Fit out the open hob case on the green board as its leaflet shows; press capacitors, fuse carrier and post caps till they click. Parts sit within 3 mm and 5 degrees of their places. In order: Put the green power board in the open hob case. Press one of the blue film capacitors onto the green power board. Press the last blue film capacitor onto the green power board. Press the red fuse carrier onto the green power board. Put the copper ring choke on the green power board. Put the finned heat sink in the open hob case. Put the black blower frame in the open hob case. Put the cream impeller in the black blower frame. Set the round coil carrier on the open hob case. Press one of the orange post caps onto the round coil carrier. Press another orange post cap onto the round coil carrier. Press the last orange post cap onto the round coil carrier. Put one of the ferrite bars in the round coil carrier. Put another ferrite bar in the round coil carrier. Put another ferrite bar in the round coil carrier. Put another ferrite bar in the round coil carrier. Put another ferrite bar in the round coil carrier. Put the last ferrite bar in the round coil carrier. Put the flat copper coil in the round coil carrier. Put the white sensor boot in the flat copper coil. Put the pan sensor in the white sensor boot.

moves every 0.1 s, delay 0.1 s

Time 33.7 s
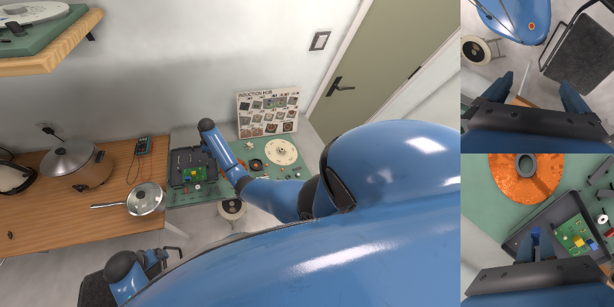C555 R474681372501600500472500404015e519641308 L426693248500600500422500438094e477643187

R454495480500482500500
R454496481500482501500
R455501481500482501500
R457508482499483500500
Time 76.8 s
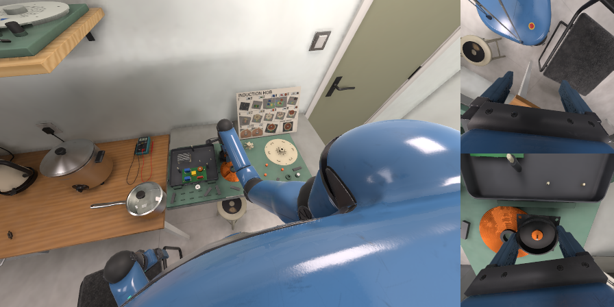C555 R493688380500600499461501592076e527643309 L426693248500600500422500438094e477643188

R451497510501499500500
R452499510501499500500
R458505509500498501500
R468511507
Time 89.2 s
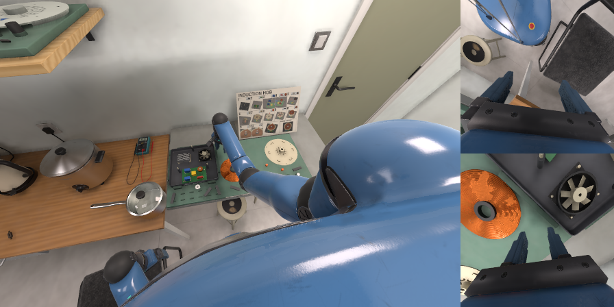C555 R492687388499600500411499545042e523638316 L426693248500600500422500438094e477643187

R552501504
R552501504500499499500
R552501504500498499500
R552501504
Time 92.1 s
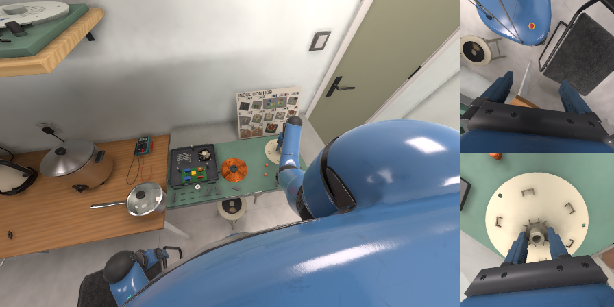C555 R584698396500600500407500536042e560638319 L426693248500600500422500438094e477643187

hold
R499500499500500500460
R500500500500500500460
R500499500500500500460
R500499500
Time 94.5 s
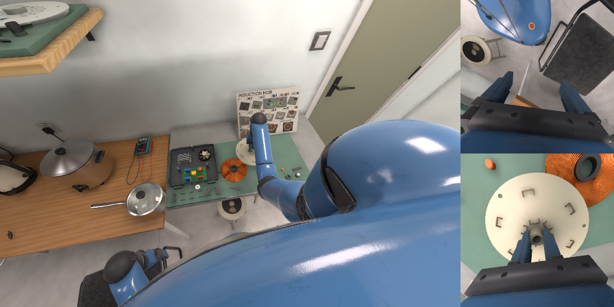C555 R533685387500600500400500497026e542645310 L426693248500600500422500438094e477643187

R446493491500488500500
R446493491499488501500
R446493491499488501500
R446493491500488501500
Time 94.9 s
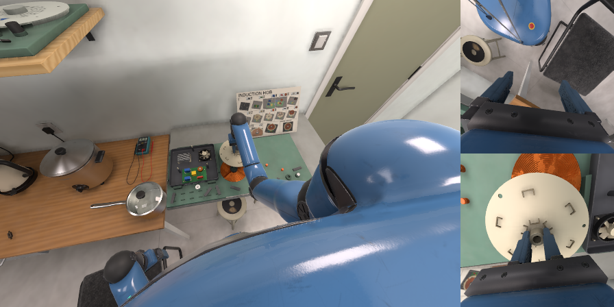C555 R509682383501600499402500479026e533644309 L426693248500600500422500438094e477643187

R446493491500488500500
R446492491500488500500
R446493491500488501500
R446493491500488501500
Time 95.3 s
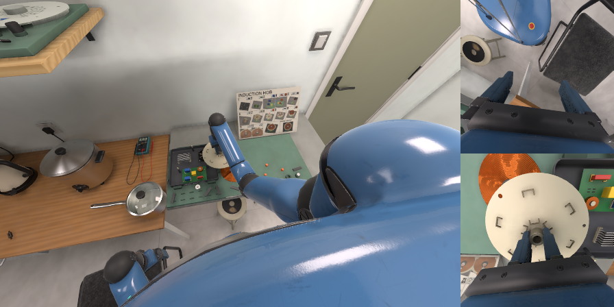C555 R485679379501600500408501461026e523641311 L426693248500600500422500438094e477643187

R446493491500488501500
R446493491500488501500
R447495491500488500500
R453501492500489500500
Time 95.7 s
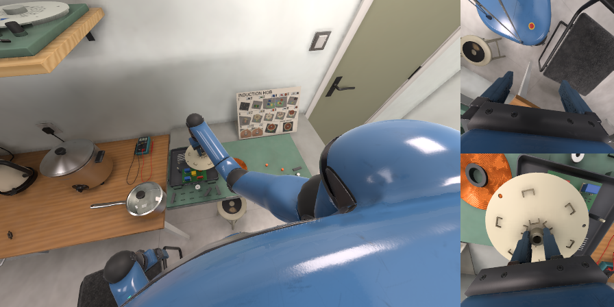C555 R458677374501600499418500443026e508633314 L426693248500600500422500438094e477643187

R461507493500491501500
R477511496500495501500
R492511499
R500507500
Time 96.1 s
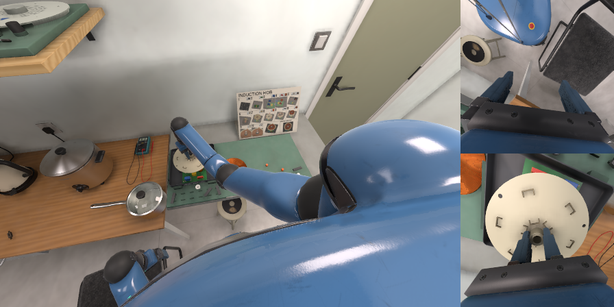C555 R447680372501600499423500436026e502629315 L426693248500600500422500438094e477643187

hold
R501500500
R500500500500499500500
hold
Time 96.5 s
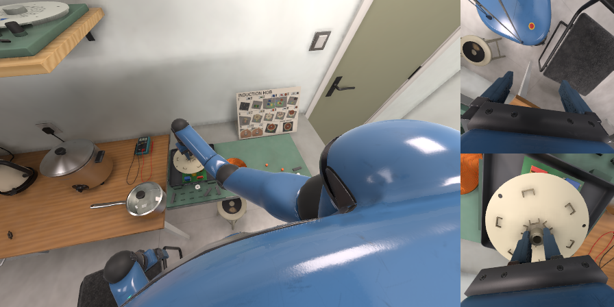C555 R447682372500600499423500436026e502629315 L426693248500600500422500438094e477643187

R500499500500500500500
hold
R501501500500501500500
R501504500
R500505499
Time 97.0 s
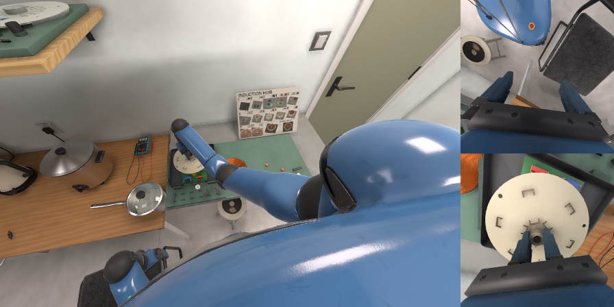C555 R447682372500600499423500436026e502629315 L426693248500600500422500438094e477643187

R500504499
R500504500
R500503500
hold
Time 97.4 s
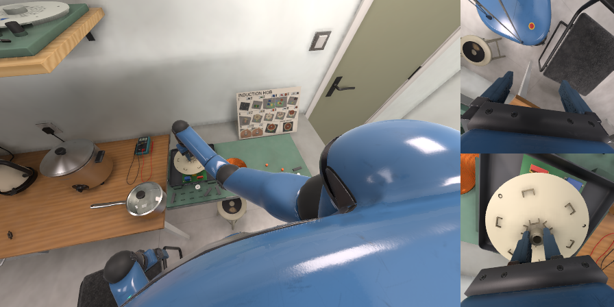C555 R447684372500600499423500436026e502629315 L426693248500600500422500438094e477643187

R500500500
hold
hold
R500501500
R500504500
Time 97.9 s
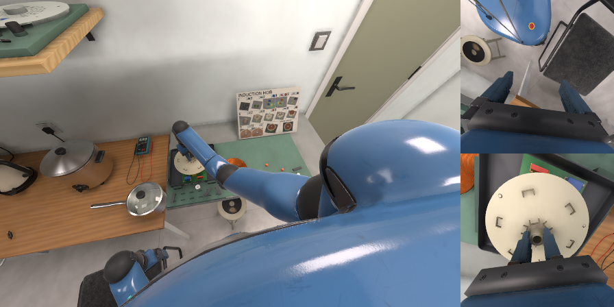C555 R447685372500600499423500436026e502629315 L426693248500600500422500438094e477643188

R500504500
R500504500500500500516
hold
hold
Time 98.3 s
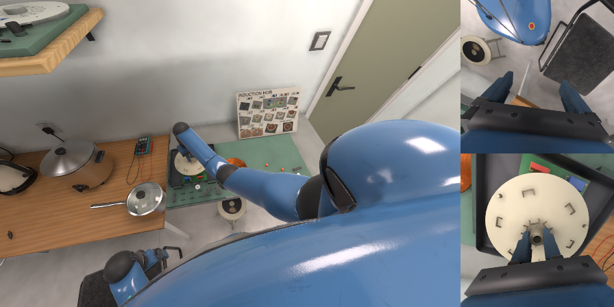C555 R447687372500600499423500436026e502629315 L426693248500600500422500438094e477643188

hold
hold
hold
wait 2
R500494499
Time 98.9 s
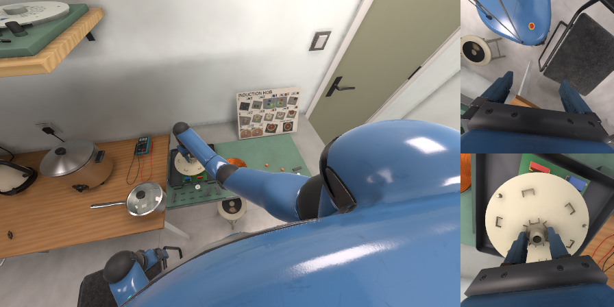C555 R447687372500600499423500436042e502629315 L426693248500600500422500438094e477643188

R501486499
R504476500
R510469500500500500486
R527474499
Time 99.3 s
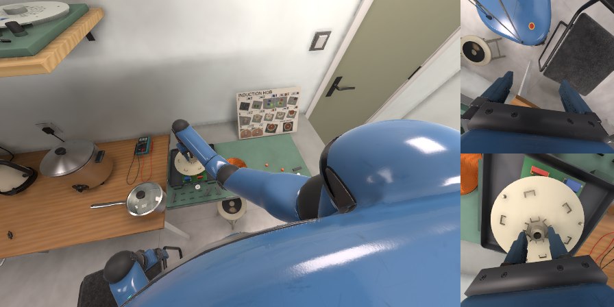C555 R448681372500600499423500436042e503630315 L426693248500600500422500438094e477643187

R544485498
R553498498
R555506499
R556509499501500500500
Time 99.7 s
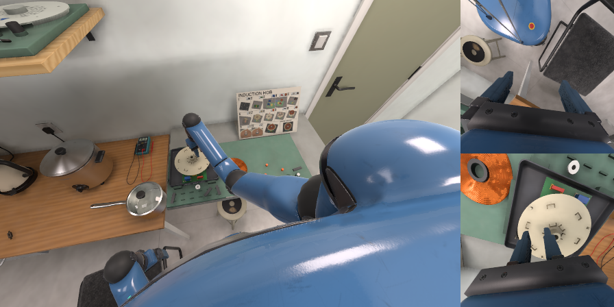C555 R464674372500600500423500436028e512637312 L426693248500600500422500438094e477643188

R555509499502500501500
R554509498502500500500
R554509498502500500500
R555509498
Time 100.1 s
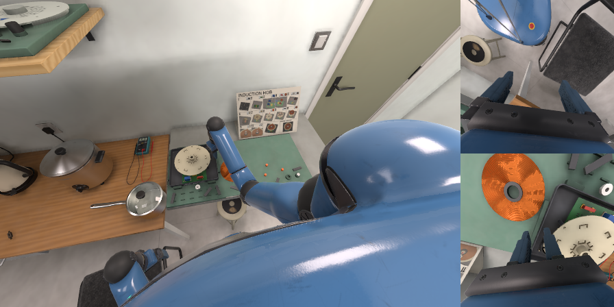C555 R488677371499600502423500436028e526645304 L426693248500600500422500438094e477643188

R555509498500500499500
R555509498
R554509498499500499500
R554509498498500499500
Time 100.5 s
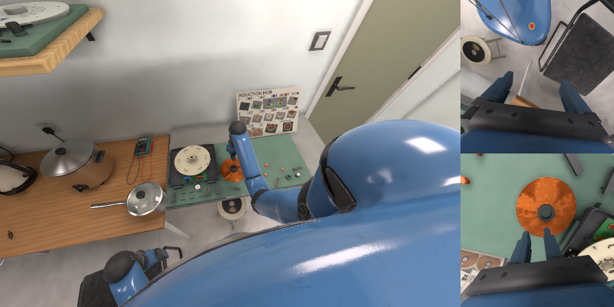C555 R513681371499600503423501436028e536650297 L426693248500600500422500438094e477643188

R554509498498500498500
R555509498
R554508498499500499500
R549507498
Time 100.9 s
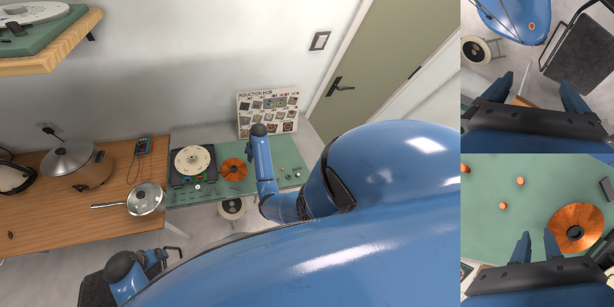C555 R537686370500600501423500436028e543651293 L426693248500600500422500438094e477643188

R542507499
R530505500
R518503500
R508501500
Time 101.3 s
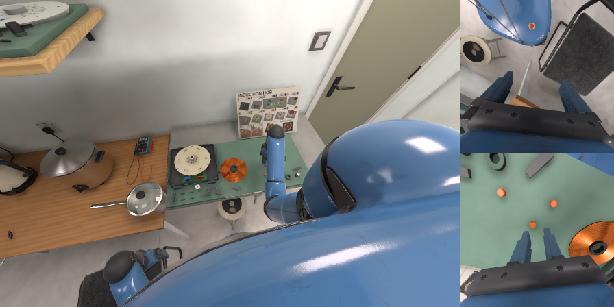C555 R555688369500600500423500436028e547651293 L426693248500600500422500438094e477643188

hold
hold
R500505500
R500512500
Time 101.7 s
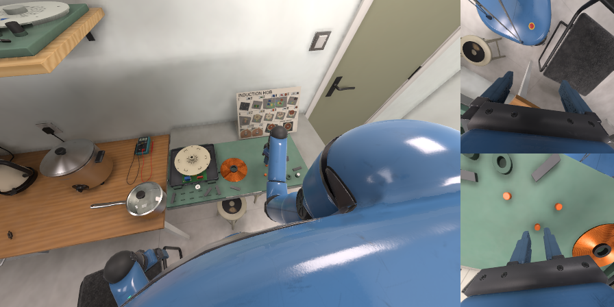C555 R557689369500600500423500436028e548651293 L426693248500600500422500438094e477643188

R500519500
R500524500
R500520499
R500513500
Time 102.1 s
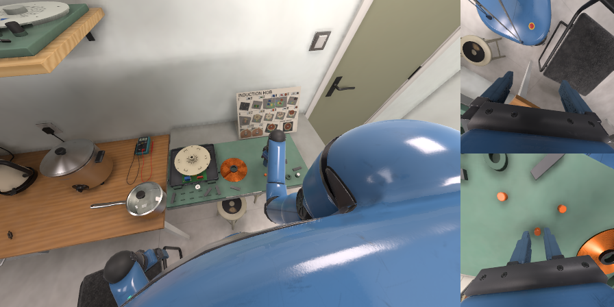C555 R557697369500600500423500436028e548652291 L426693248500600500422500438094e477643188

hold
R500501500
hold
R500500500500499500472
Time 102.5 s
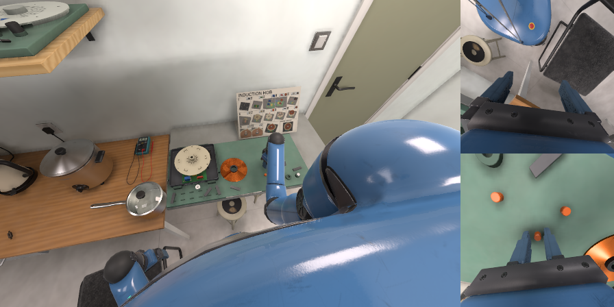C555 R557700369500600500423500436028e548652291 L426693248500600500422500438094e477643188

hold
hold
hold
hold
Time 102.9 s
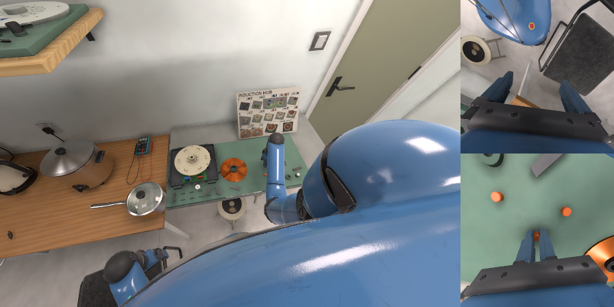C555 R557700369500600500424500435013e548652291 L426693248500600500422500438094e477643188

hold
hold
hold
R500494499
R497488499
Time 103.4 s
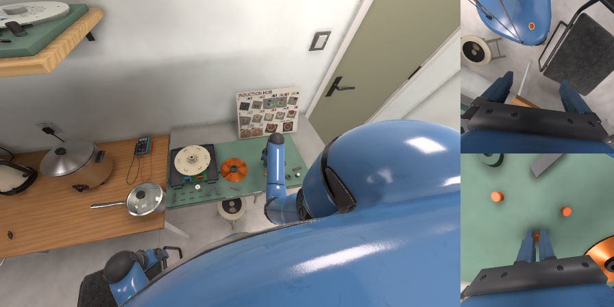C555 R557700369500600500424500435013e548652290 L426693248500600500422500438094e477643188

R484486499
R469486499
R457488498
R450489497
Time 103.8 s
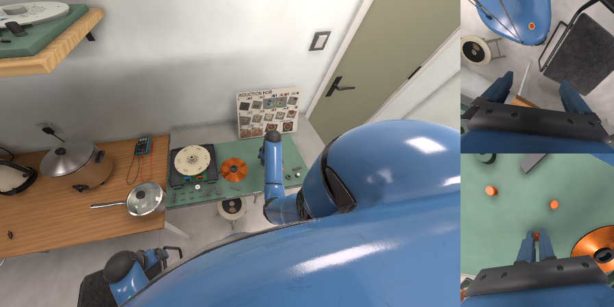C555 R550695369501600500424501435013e546652291 L426693248500600500422500438094e477643188

R447490497
R447490497
R448490497
R448489497
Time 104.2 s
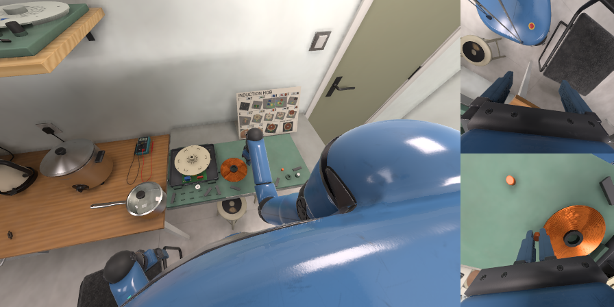C555 R528690367501600500424501435013e541652291 L426693248500600500422500438094e477643188

R448490497
R448490498
R448490498
R448489498
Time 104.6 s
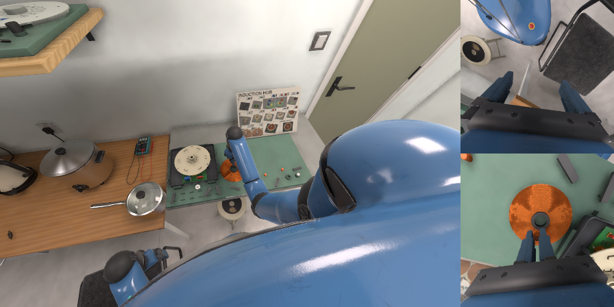C555 R505686366501600500424501435013e534650296 L426693248500600500422500438094e477643188

R448490497
R449490497
R453491497
R460494498500501500500
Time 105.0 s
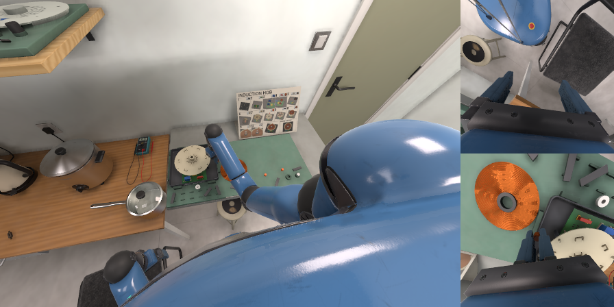C555 R482681365501600500424500435013e524646301 L426693248500600500422500438094e477643187

R474500499
R488504499
R497503499
R500501500
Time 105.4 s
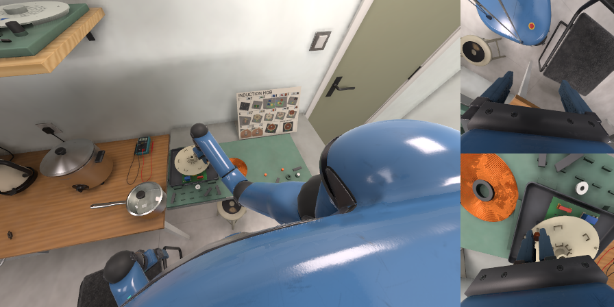C555 R470681364501600500423501436013e518643304 L426693248500600500422500438094e477643187

hold
hold
R500504500
R500509500
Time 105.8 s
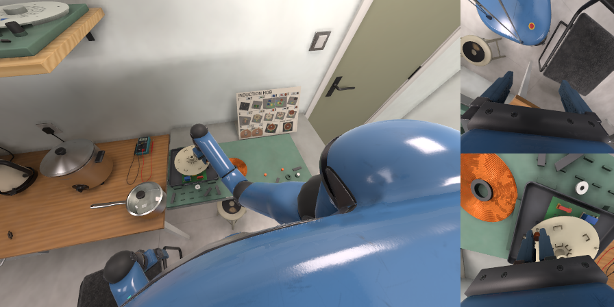C555 R469681364501600500423500436013e517643304 L426693248500600500422500438094e477643188

R501510500
R501509500
R500506500
R500504500
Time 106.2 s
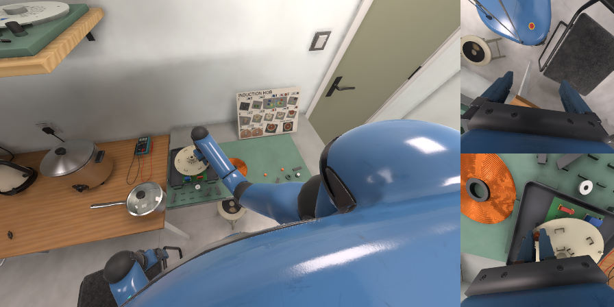C555 R470685364501600500423500436013e518643303 L426693248500600500422500438094e477643188

R500502500
R500501500
hold
hold
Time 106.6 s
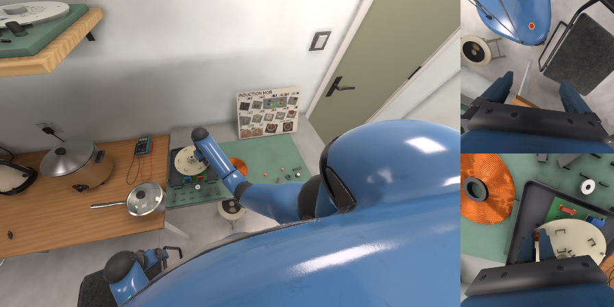C555 R470686364501600500423500436013e518643303 L426693248500600500422500438094e477643188

R500502499
R500504499
R500506500
R501506500
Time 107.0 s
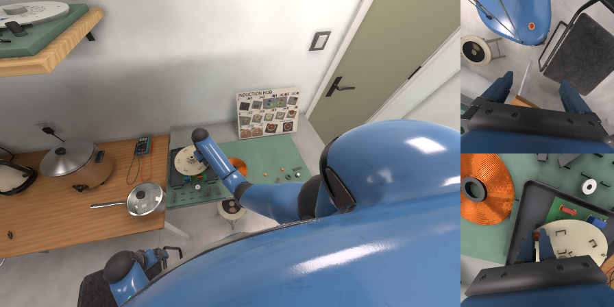C555 R469688364501600500423501436013e518644303 L426693248500600500422500438094e477643187

R501506499
R501508499
hold
hold
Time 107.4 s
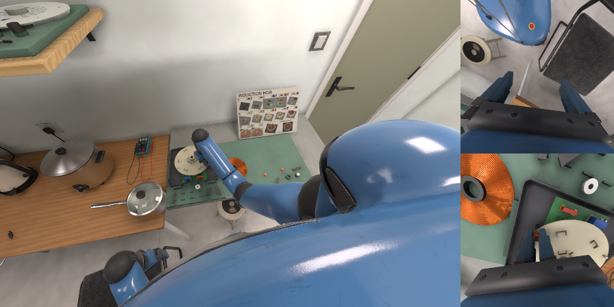C555 R469688365500600501423501436013e518644303 L426693249500600500422500438094e477643188

hold
R500505499
R500502499
R500500500
R500499500
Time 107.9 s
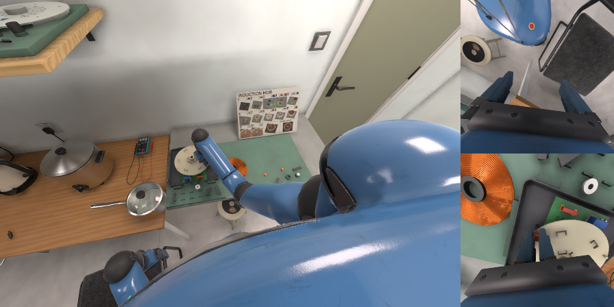C555 R469688364501600500423501436013e518644303 L426693248500600500422500438094e477643188

R500498500
hold
hold
R500499499
R500499499500500500515
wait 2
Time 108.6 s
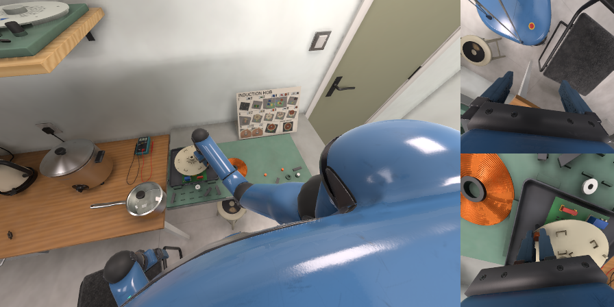C555 R469688364501600500423501436013e518644303 L426693248500600500422500438094e477643187

hold
R500500500
hold
hold
hold
